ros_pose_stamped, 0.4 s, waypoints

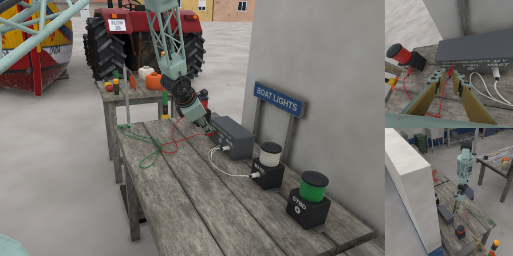R 752 -732 92, 35 -57 -75, -91 -3 -40, 26. Camera -251 -225 599, 83 -36 -42, -39 -92 3
pose: {position: {x: 0.7523, y: -0.7324, z: 0.0918}, orientation: {x: 0.625, y: -0.695, z: 0.349, w: 0.065}}
gripper: {position: 0.0257}

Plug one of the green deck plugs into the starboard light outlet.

pose: {position: {x: 0.7875, y: -0.6730, z: 0.1240}, orientation: {x: 0.717, y: -0.601, z: 0.350, w: 0.039}}
